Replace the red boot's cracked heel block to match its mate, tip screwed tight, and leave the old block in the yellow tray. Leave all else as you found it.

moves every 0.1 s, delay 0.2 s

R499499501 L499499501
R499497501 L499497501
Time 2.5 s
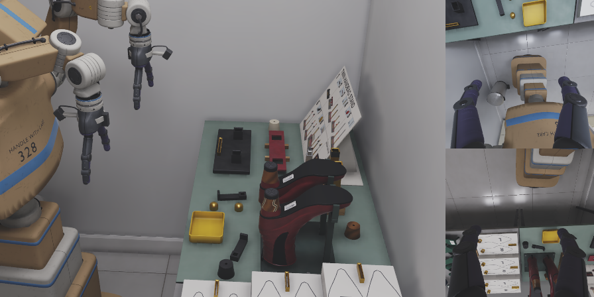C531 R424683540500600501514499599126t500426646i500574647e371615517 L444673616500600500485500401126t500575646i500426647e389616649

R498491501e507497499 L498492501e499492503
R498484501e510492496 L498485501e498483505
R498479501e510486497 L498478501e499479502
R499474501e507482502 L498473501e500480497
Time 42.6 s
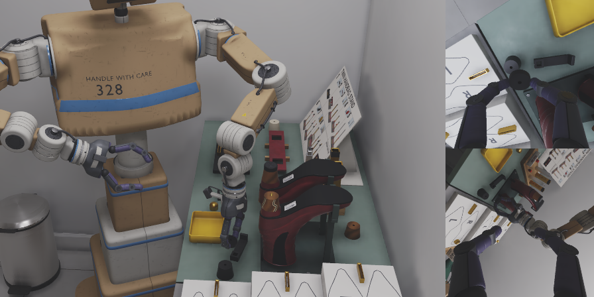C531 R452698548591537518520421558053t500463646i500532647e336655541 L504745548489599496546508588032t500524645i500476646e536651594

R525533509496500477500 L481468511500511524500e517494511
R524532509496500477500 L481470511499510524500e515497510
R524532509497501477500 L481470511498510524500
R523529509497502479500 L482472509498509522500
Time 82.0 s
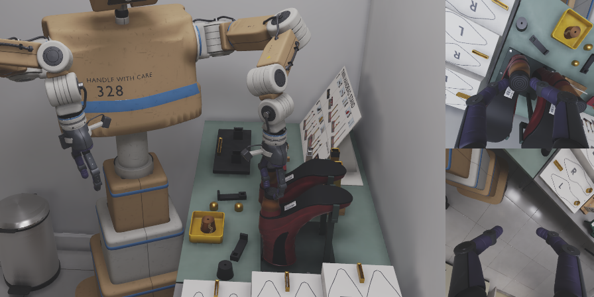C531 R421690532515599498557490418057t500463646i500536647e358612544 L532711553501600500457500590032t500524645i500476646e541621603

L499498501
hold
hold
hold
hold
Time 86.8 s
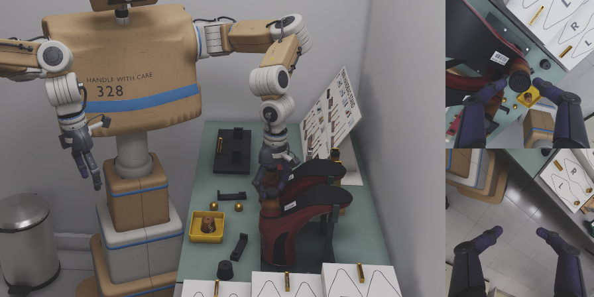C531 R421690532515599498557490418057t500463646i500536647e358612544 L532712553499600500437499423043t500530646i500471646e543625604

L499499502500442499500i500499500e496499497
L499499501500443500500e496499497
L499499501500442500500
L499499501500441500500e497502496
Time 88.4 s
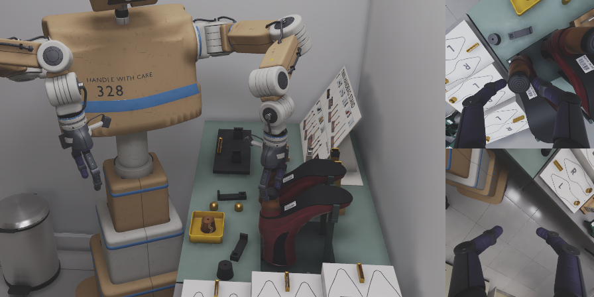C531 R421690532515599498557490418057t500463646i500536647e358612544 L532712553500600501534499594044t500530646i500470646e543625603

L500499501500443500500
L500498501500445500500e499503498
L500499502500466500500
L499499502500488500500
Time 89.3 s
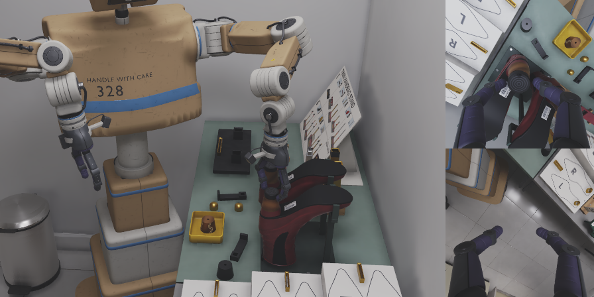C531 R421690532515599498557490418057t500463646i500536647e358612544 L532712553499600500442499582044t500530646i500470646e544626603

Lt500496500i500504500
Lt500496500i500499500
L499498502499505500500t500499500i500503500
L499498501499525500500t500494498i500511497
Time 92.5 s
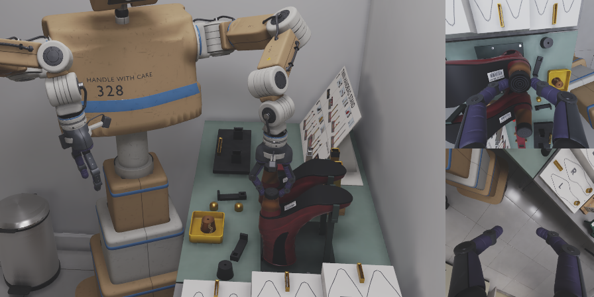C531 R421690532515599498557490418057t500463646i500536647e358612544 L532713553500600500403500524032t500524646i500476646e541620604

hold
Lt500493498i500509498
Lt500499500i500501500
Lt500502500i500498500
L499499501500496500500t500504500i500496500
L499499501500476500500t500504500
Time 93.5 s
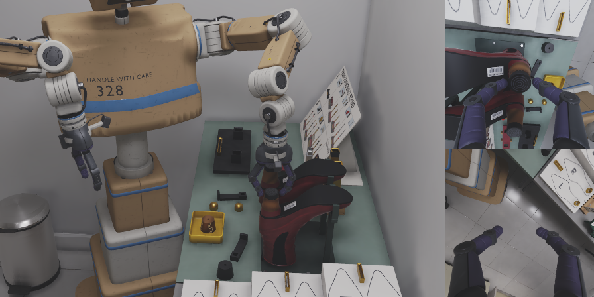C531 R421690532515599498557490418057t500463646i500536647e358612544 L532713553500600500404500472042t500530646i500471647e542623604

L499498502500442500500e501508498
L499499502500442500500e498503497
L499499501500444499500e496499497
L499498501500443500500
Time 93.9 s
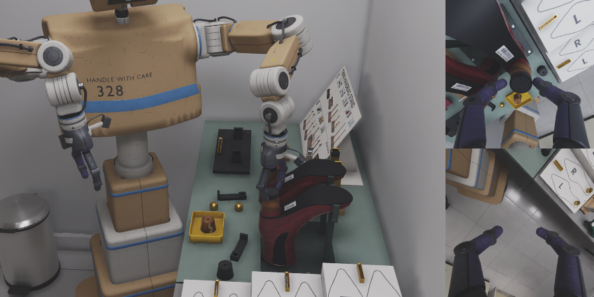C531 R421690532515599498557490418057t500463646i500536647e358612544 L532713553500600500459499409043t500530646i500471647e544626604

L499498501500443500500e498503497
L499499502500443500500e496500496
L499499501500442500500e495498496
L499498501500442500500e496499497
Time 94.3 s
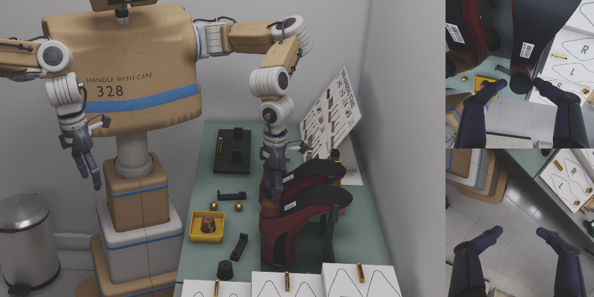C531 R421690532515599498557490418057t500463646i500536647e358612544 L532713553500600500541499409043t500530646i500471647e543626603

L499498501500442500500
L499499502500443500500e498503497
L500499502500444500500e497500497
L499498501500444500500e496498497
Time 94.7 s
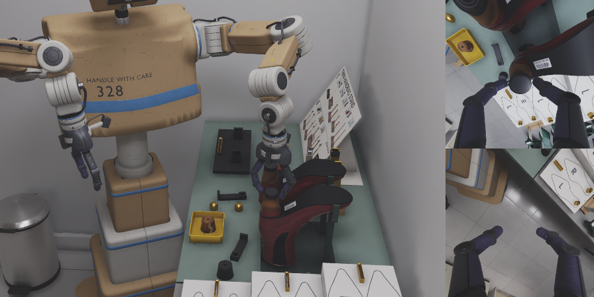C531 R421690532515599498557490418057t500463646i500536647e358612544 L532713553501600500596499474043t500530646i500471647e543626603

L499499501500443500500
L500499501500443500500e498502498
L500499502500443501500e498501498
L499498502500442500500e498500498
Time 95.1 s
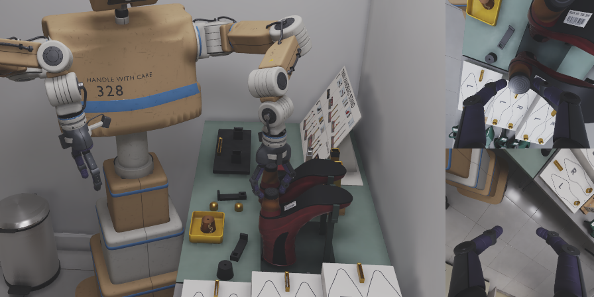C531 R421690532515599498557490418057t500463646i500536647e358612544 L532713553500600501584499554043t500530646i500471647e543626603

L499498502500442500500e498500498
L499499501500444500500
L499499501500443500500e499501499
L500499501500444500500
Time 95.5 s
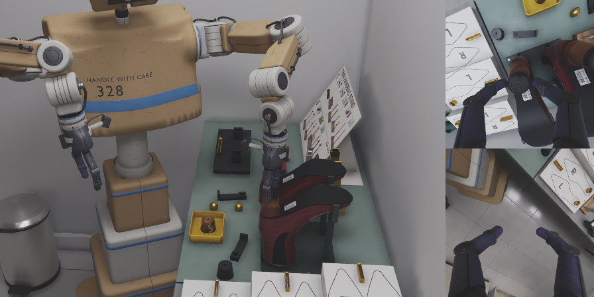C531 R421690532515599498557490418057t500463646i500536647e358612544 L532713553500600501512499599043t500530646i500471647e543626603

L499498502500446500500e500505498
L499499502500467500500
L499499502500488500500
hold
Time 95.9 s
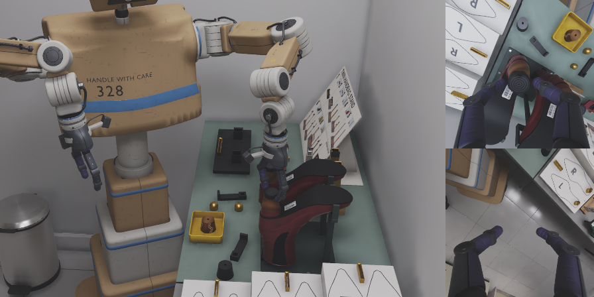C531 R421690532515599498557490418057t500463646i500536647e358612544 L532713553500600501445499584043t500530646i500471647e544627603

L499498501
Lt500495500i500505500
hold
Lt500495500i500505500
L499499501499501499500t500495500i500499500
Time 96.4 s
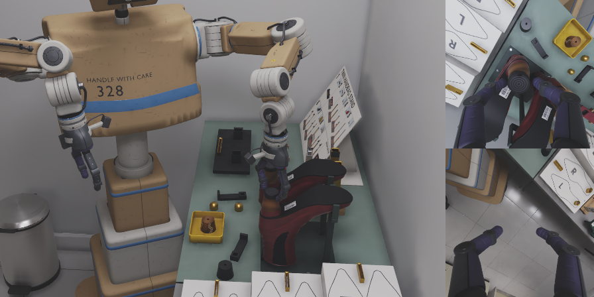C531 R421690532515599498557490418057t500463646i500536647e358612544 L532713553499600501444499583039t500528646i500472647e544627603

L499499500t500495500i500499500
Lt500496499i500508498
L499499500500504500500t500491497i500516496
L499499500500524500500t500487495i500521493
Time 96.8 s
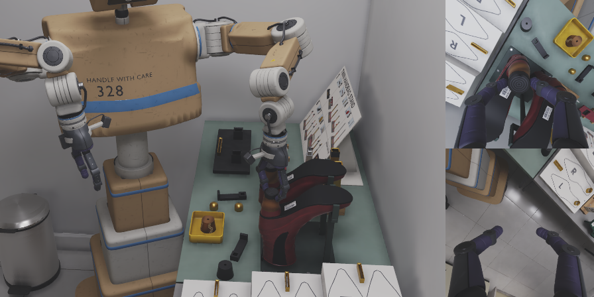C531 R421690532515599498557490418057t500463646i500536647e358612544 L532713553500600500444500583036t500524647i500473647e544627603

L499499501499546500500t500486495i500519494
L499498501499555500500t500485495i500519494e495490499
L499498501500557500500
L499498501500557500500
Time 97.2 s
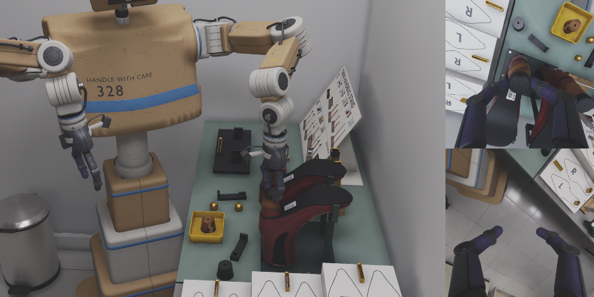C531 R421690532515599498557490418057t500463646i500536647e358612544 L532713553500600499487501599032t500524646i500476646e543625603

L499498501500557500500
L499498501500557500500e497500498
L499498501500556500500
L498498501500556500500e498502498
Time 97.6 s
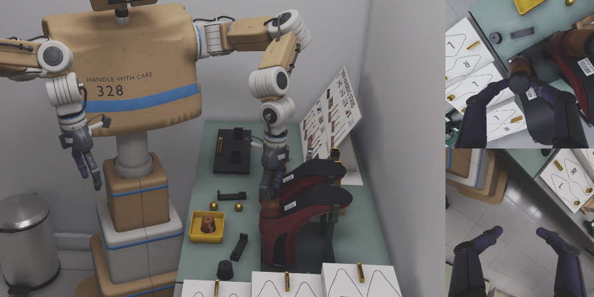C531 R421690532515599498557490418057t500463646i500536647e358612544 L532713552499600500567500574032t500524646i500476646e541622603

L498498502499558500500
L499498502499557500500e499502498
L499498502500557500500
L499498502500556500500e496501496
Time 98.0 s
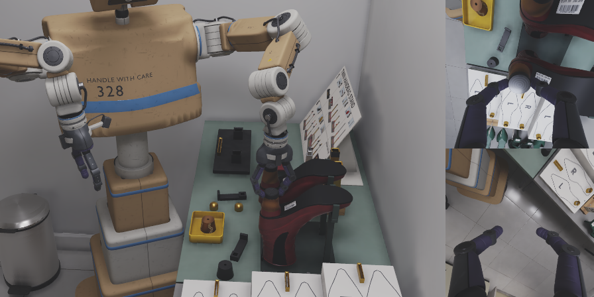C531 R421690532515599498557490418057t500463646i500536647e358612544 L532713552499600500600501498032t500524646i500476646e542622603

L499498502500557499500e497503496
L499499502500557499500
L499499502500556500500e497501497
L499498502500556500500e499503498
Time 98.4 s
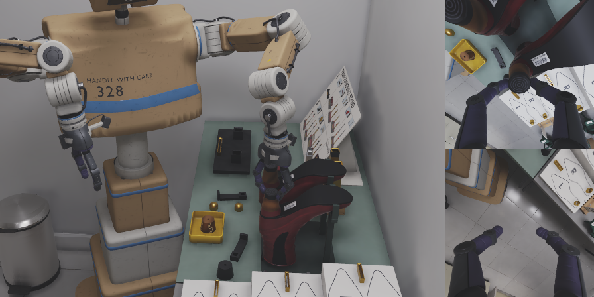C531 R421690532515599498557490418057t500463646i500536647e358612544 L532713552500600501564501423032t500524646i500476646e541622603

L499498502500557500500
L499499502500556500500e498501498
L500499502500557500500
L500498502500558500500e500504498
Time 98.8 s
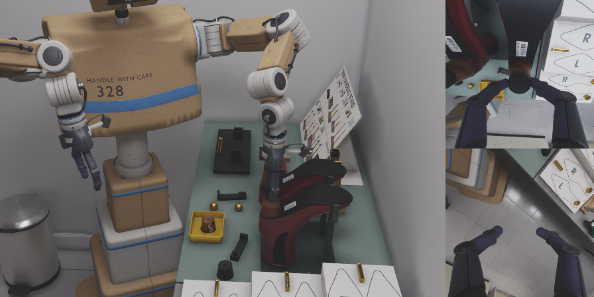C531 R421690532515599498557490418057t500463646i500536647e358612544 L532713552500600501484501401032t500524646i500476646e540622603

L500498502499558500500
L500499502499556500500e499500499
L500498502500558500500e499503498
L500498501500558500500
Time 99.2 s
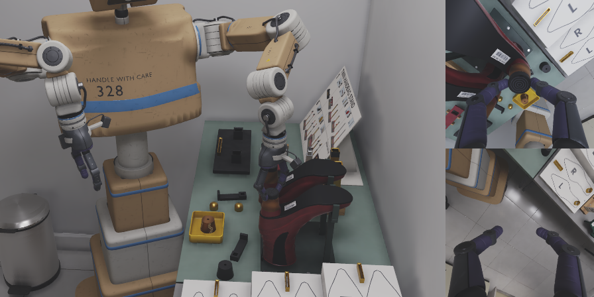C531 R421690532515599498557490418057t500463646i500536647e358612544 L532713552500600500415500447032t500524646i500476646e541621603

L500499501500553500500
L500498501500533500500
hold
hold
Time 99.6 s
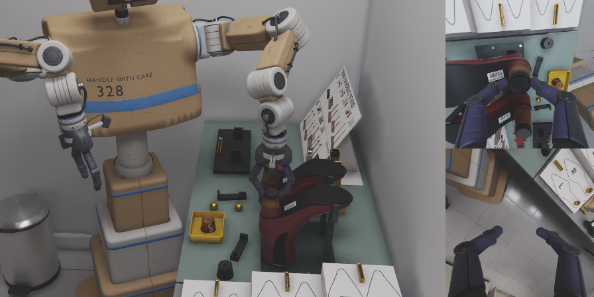C531 R421690532515599498557490418057t500463646i500536647e358612544 L532713553501600500403501524032t500524646i500476646e540620603

hold
Lt500493498i500510497
Lt500499500i500501500
Lt500502500i500498500
L499499501500496500500t500504500i500496500
L499499501500477500500t500504500i500495500
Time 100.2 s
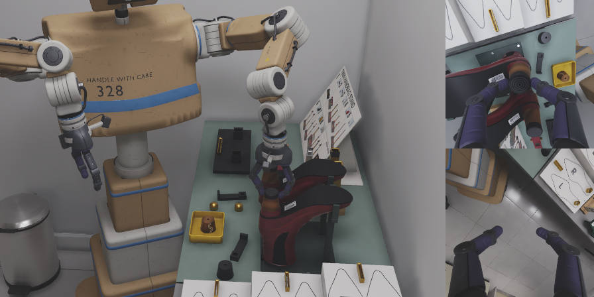C531 R421690532515599498557490418057t500463646i500536647e358612544 L532713552500600500404500527035t500526646i500475647e540620603

L499499502500457500500i500497500
L499499503500448500500t500502500i500498500
L499498502500446500500
L499499501500447500500
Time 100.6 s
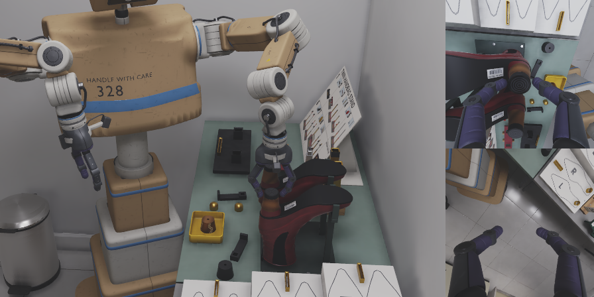C531 R421690532515599498557490418057t500463646i500536647e358612544 L532713552500600500404500474043t500530646i500471647e542623603

L500499501500446499500e499506497
L499499502500445500500
L499498501500446500500e497501497
L500498502500446500500
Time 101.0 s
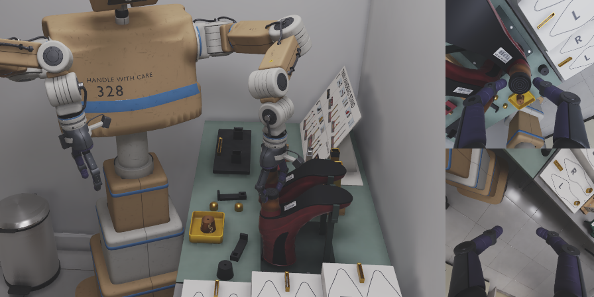C531 R421690532515599498557490418057t500463646i500536647e358612544 L532713552500600500452500412044t500530646i500470647e543626603

L499498502500446500500e497500497
L499499501500447500500
L499498501500445500500e496498497
L500498502500445500500
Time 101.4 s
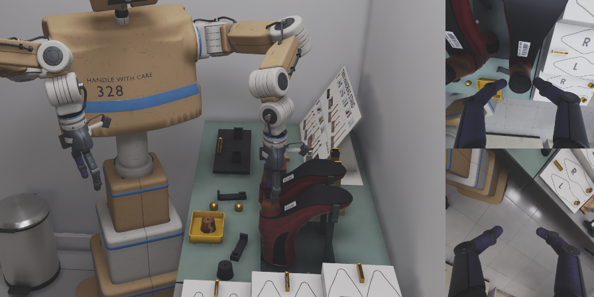C531 R421690532515599498557490418057t500463646i500536647e358612544 L532713552500600500531500405044t500530646i500470647e543626603

L500498502500445500500e498500498
L499499502500446500500
L499498501500446500500e497501497
L500499501500445500500e498501498
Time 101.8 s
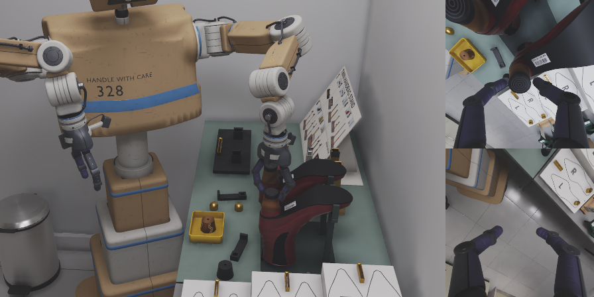C531 R421690532515599498557490418057t500463646i500536647e358612544 L532713553500600500590500457044t500530646i500470647e543626603

L499498501500447500500e498500498
L499498502500446501500e499502498
L499499502500449501500e498500498
L500499502500469500500
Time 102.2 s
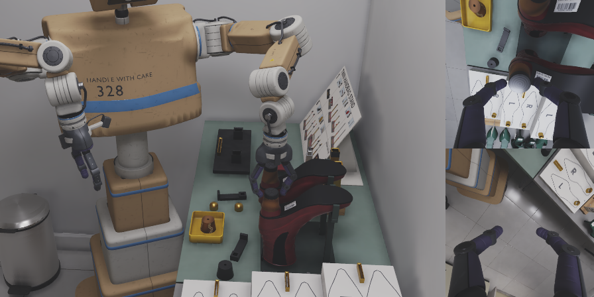C531 R421690532515599498557490418057t500463646i500536647e358612544 L532712552499600500593501537044t500530646i500470647e543626603

hold
L499498501500498500500
hold
hold
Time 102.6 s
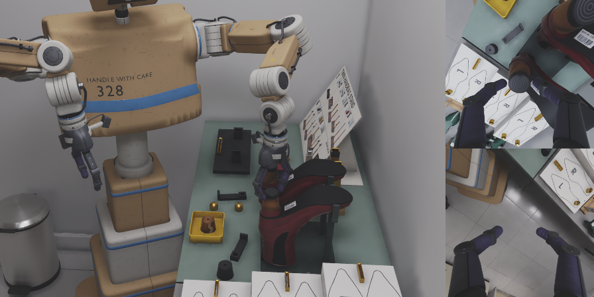C531 R421690532515599498557490418057t500463646i500536647e358612544 L532712552499600500579501561044t500530646i500470647e543625603

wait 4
L499498502
hold
hold
hold
L499499501500501500500t500494500i500505500
hold
Lt500494500i500505500
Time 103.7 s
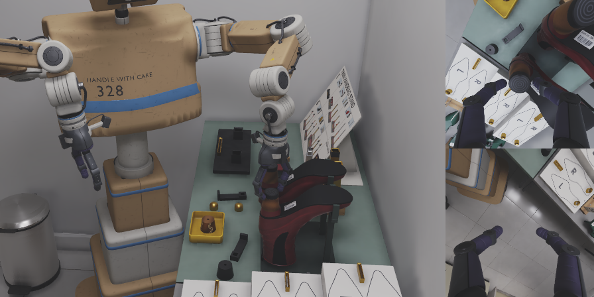C531 R421690532515599498557490418057t500463646i500536647e358612544 L532712553499600500579501561044t500530646i500470647e543625603

Lt500499499i500505500
Lt500496499i500505499
L499498501500505500500t500490497i500513496
L500498502500524500500t500484495i500520493
L499498501500544500500t500483494i500522492
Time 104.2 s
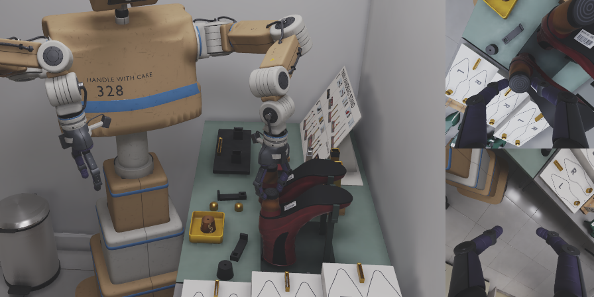C531 R421690532515599498557490418057t500463646i500536647e358612544 L532712553499600500580501560035t500526646i500475647e543625603

L499498501499554500500t500483494i500523491
L499498501499555500500i500523492
L499498501500555500500
L499498501500556500500e495499496
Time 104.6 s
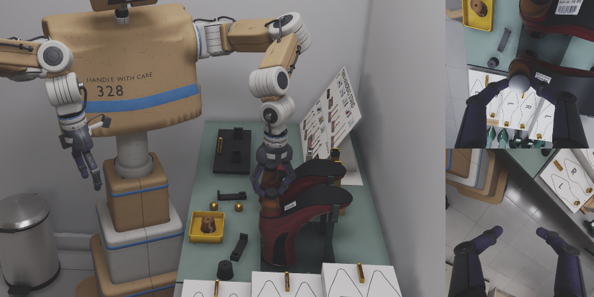C531 R421690532515599498557490418057t500463646i500536647e358612544 L532712553499600500600501499032t500524646i500476646e542623603

L499498501500556500500
L499498501499556500500e497501497
L498497502499556500500
L498498502500555499500e498503497
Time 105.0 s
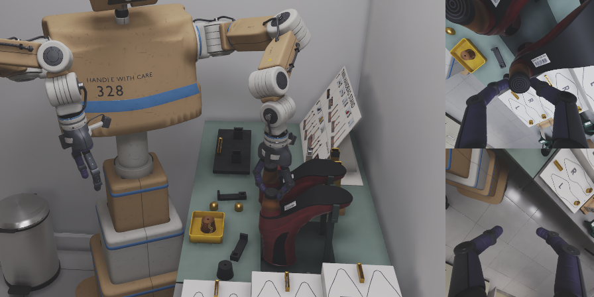C531 R421690532515599498557490418057t500463646i500536647e358612544 L532713552499600501566501425032t500524646i500476646e541622603

L498498502500554499500
L499498502500553500500e498501498
L499497502500545500500
L499498502500534500500e499503498
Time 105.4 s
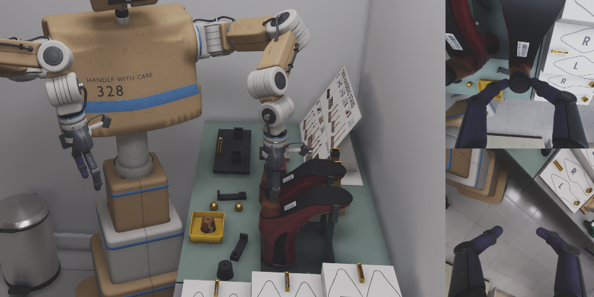C531 R421690532515599498557490418057t500463646i500536647e358612544 L532712552500600501489501401032t500524646i500476646e541621603

L499498502500529500500
L499498502500528500500
L499498502500528500500e499501499
L499498502500528500500
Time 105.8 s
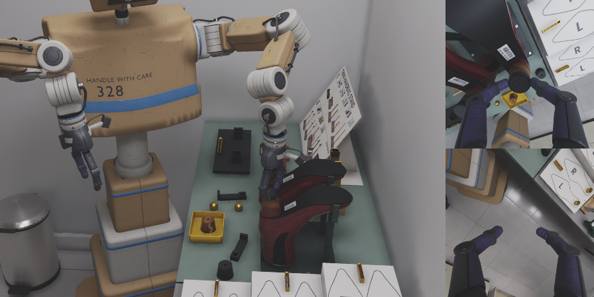C531 R421690532515599498557490418057t500463646i500536647e358612544 L532712552500600501441501419032t500524646i500476646e540621603

L500498502500528500500
L500498502500527500500e499502498
L499498502500517500500
hold
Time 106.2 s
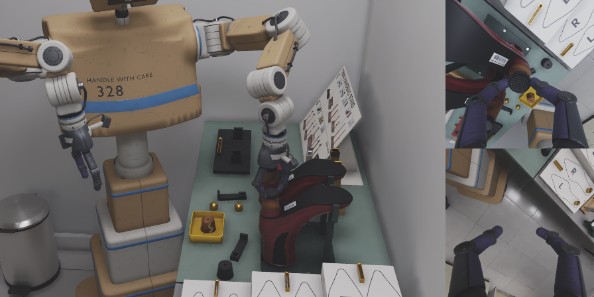C531 R421690532515599498557490418057t500463646i500536647e358612544 L532712553501600500413501451032t500524646i500476646e541621603

hold
hold
Lt500492498i500512497
Lt500501500i500501500
L500498501500500500500t500502500i500498500
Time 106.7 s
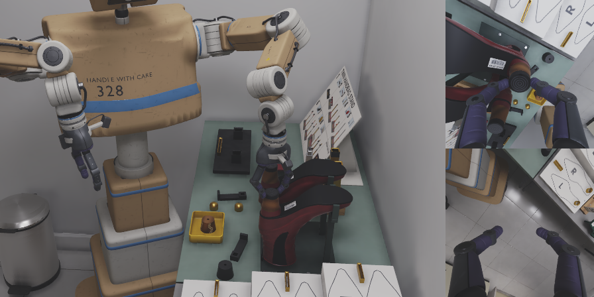C531 R421690532515599498557490418057t500463646i500536647e358612544 L532712553501600500409501459034t500525646i500475647e541621603

L499496501t500504500i500496500
L498485502t500510500i500490500
L495471502t500522500i500478500
L484462502500501500500t500524500i500476500
L472459503
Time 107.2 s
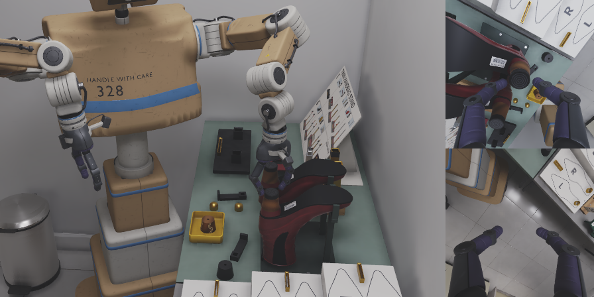C531 R421690532515599498557490418057t500463646i500536647e358612544 L531706553500600500409501459056t500537646i500465647e540618604

L468464503
L470471503500500500500
L476479503e483484499
L482485503e485487499
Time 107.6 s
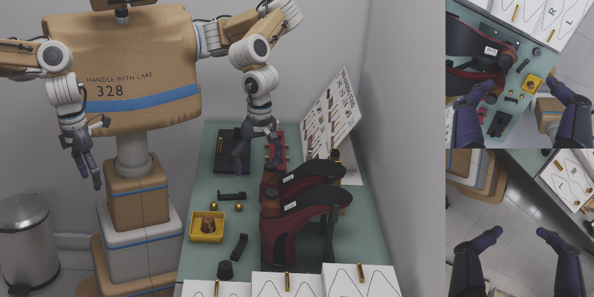C531 R421690532515599498557490418057t500463646i500536647e358612544 L519691553501600500409501459090t500554646i500448647e534609605

L491492502
hold
hold
hold
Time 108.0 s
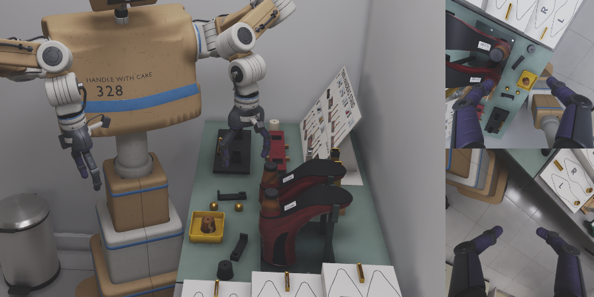C531 R421690532515599498557490418057t500463646i500536647e358612544 L514687554501600500409501460090t500554646i500448647e531605605

hold
hold
hold
hold
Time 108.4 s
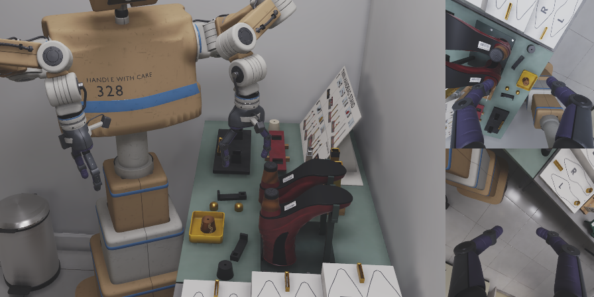C531 R421690532515599498557490418057t500463646i500536647e358612544 L514687554500600500409500460090t500554646i500448647e531605605

hold
hold
hold
hold
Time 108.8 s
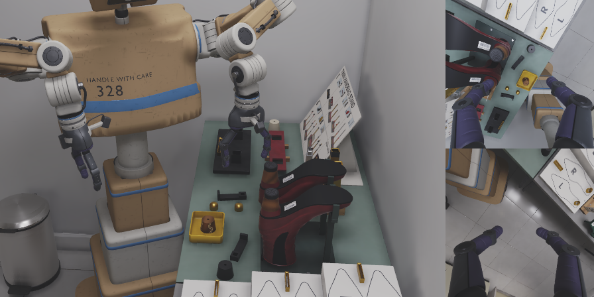C531 R421690532515599498557490418057t500463646i500536647e358612544 L514687554500600500409500460090t500554646i500448647e531605605

hold
hold
hold
hold
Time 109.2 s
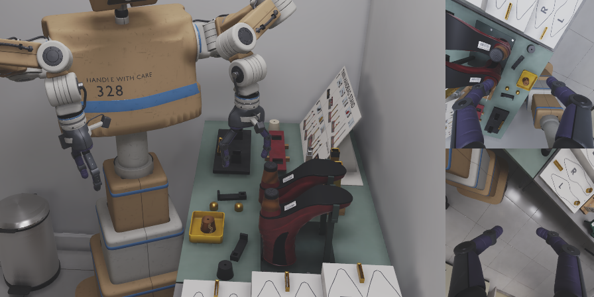C531 R421690532515599498557490418057t500463646i500536647e358612544 L514687554500600500409500460090t500554646i500448647e531605605

done
